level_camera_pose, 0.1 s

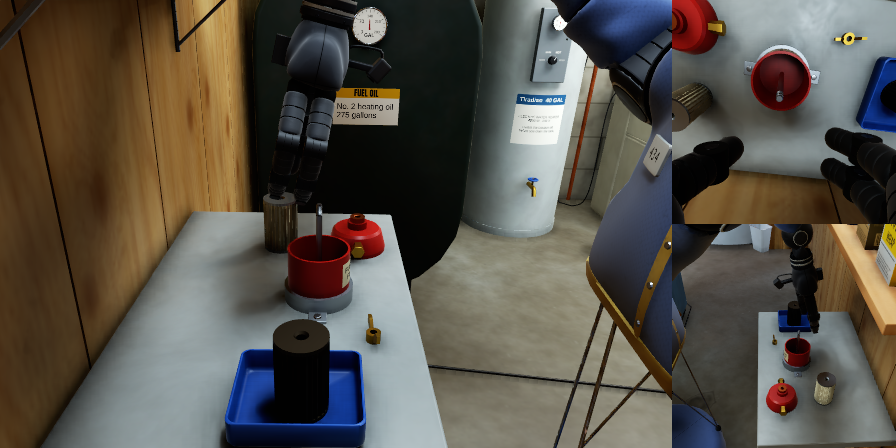R -51 204 618, -23 97 -2, 7 -1 -100, 72, tips 0 -49 177, 15 47 178, -15 46 178. Camera 389, 1 41 91, 100 -2 0
R487551405477597498507499400072t500500500i500500500m500500500

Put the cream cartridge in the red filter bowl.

R485553420476597499504500400073m500501500
